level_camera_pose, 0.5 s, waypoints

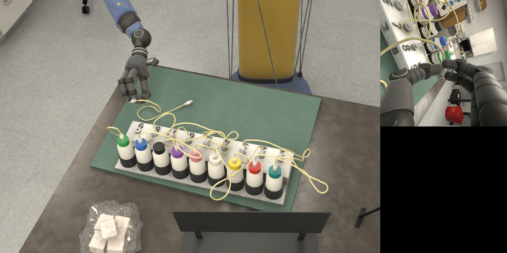R -313 1377 1285, -8 27 -96, -45 -87 -21, 1, tips 0 -14 160, 15 6 160, -15 13 161. Base. Camera 1548, -6 77 64, 100 8 0
R422844571492527404455413479001t500500500i500500500m500500500 B500500500

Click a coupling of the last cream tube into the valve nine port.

R422847568487511401415447506000t500516490i500490494m500486492
